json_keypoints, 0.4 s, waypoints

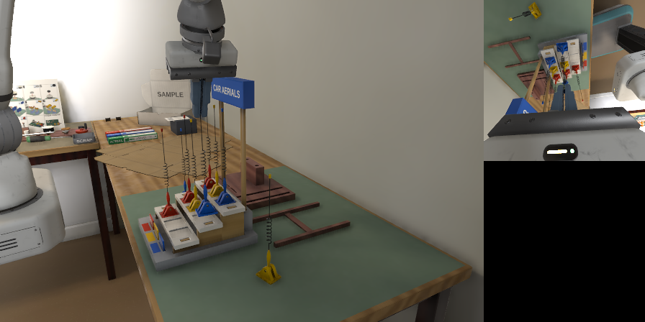R 419 -299 319, 9 36 -93, -98 21 -1, 3. Base. Camera 159 -866 431, 50 80 -33, 85 -53 -1
{"arm": {"points": [409.0, -342.6, 430.3, 430.4, -301.4, 319.1, 408.2, -296.6, 318.9]}, "base": [0.0, 0.0, 0.000]}

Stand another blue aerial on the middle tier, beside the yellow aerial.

{"arm": {"points": [422.7, -301.6, 413.4, 437.3, -258.2, 302.0, 417.4, -256.0, 302.1]}, "base": [-0.1, 0.0, 0.000]}
